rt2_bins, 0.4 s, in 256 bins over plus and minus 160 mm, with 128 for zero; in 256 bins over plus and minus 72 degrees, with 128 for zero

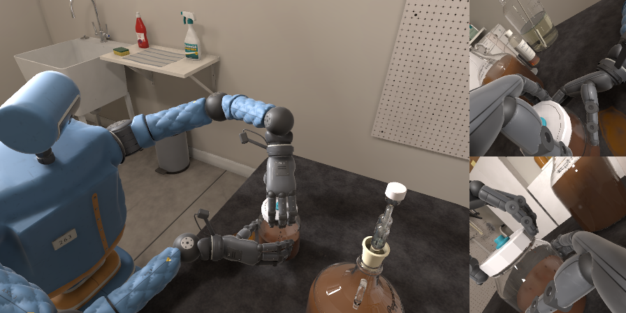R 675 233 76, 26 95 -18, 96 -26 3, 94, tips 17 -2 125, 29 109 121, 6 108 125, -18 104 121. L 675 244 156, 0 1 -100, -54 84 1, 77, tips 21 1 124, 27 -89 126, 6 -96 124, -17 -92 121. Camera 901 -296 722, -44 69 -57, 85 52 -2

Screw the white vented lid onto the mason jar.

0 128 128 128 128 128 128 45 128 128 128 128 128 128 128 128 128 128 128 128 128 128 128 128 128 128 89 128 128 128 128 128 128 128 128 128 128 128 128
